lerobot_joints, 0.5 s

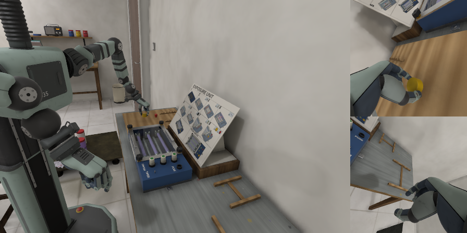R joints 134 55 38 134 50 27 -22, 439 -245 1013, 0 0 -100, 100 0 0, 23, tips 13 15 105, 13 64 106, 6 37 63, -8 34 55. L joints 147 68 -56 98 -37 0 -73, 284 555 855, 0 0 -100, -100 -2 0, 16, tips 13 -19 104, 14 -57 105, 5 -37 54, -8 -34 49. Torso joints 808. Base. Camera 684 -552 1376, -15 90 -42, 98 18 4
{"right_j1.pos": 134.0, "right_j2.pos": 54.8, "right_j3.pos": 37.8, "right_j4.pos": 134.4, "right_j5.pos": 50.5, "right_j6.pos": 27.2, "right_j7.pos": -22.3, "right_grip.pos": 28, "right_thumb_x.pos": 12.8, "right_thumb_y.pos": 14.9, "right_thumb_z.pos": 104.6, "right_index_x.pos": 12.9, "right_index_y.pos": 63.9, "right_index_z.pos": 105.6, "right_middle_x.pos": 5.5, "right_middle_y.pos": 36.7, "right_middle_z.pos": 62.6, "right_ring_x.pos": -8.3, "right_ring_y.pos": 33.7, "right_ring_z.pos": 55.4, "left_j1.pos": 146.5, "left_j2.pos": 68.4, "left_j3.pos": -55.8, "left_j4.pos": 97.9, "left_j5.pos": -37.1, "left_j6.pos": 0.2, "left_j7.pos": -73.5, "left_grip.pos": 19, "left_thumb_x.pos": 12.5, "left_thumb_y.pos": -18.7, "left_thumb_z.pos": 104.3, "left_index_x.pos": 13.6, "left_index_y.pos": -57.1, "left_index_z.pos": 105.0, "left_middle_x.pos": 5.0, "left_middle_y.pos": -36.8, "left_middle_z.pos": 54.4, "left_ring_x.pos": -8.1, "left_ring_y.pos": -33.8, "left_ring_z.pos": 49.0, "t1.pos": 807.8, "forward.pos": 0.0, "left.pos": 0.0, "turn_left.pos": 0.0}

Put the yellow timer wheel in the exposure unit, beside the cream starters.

{"right_j1.pos": 133.7, "right_j2.pos": 54.8, "right_j3.pos": 37.8, "right_j4.pos": 134.3, "right_j5.pos": 50.2, "right_j6.pos": 27.4, "right_j7.pos": -22.4, "right_grip.pos": 29, "right_thumb_x.pos": 12.7, "right_thumb_y.pos": 14.9, "right_thumb_z.pos": 104.5, "right_index_x.pos": 12.9, "right_index_y.pos": 64.0, "right_index_z.pos": 105.5, "right_middle_x.pos": 5.7, "right_middle_y.pos": 37.1, "right_middle_z.pos": 62.1, "right_ring_x.pos": -8.3, "right_ring_y.pos": 33.6, "right_ring_z.pos": 54.8, "left_j1.pos": 148.8, "left_j2.pos": 61.8, "left_j3.pos": -48.6, "left_j4.pos": 111.8, "left_j5.pos": -29.0, "left_j6.pos": 9.8, "left_j7.pos": -73.4, "left_grip.pos": 2, "left_thumb_x.pos": 13.7, "left_thumb_y.pos": -32.6, "left_thumb_z.pos": 101.3, "left_index_x.pos": 14.9, "left_index_y.pos": -44.5, "left_index_z.pos": 101.8, "left_middle_x.pos": 5.0, "left_middle_y.pos": -37.8, "left_middle_z.pos": 53.1, "left_ring_x.pos": -8.1, "left_ring_y.pos": -34.8, "left_ring_z.pos": 47.7, "t1.pos": 809.1, "forward.pos": 0.0, "left.pos": 0.0, "turn_left.pos": 0.0}
